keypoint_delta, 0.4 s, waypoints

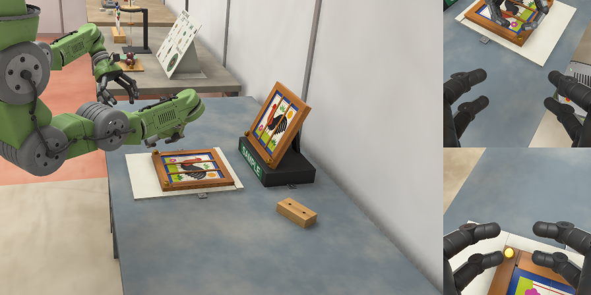R -164 644 1348, -40 71 58, 82 0 57, 32, tips 18 -24 131, 18 24 131, -18 24 130, -18 -23 131. L -295 565 1461, 51 71 -49, -69 0 -73, 70, tips 18 43 145, 18 -43 145, -18 -43 145, -18 42 146. Base. Camera 1510, 3 44 90, 100 -7 0

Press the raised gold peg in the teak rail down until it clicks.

R504518513497501497504500502t500500500i500501500m500500501r500501500 L501501501502499503496500496t500500500i500500499m500501500r500499500 B500500500
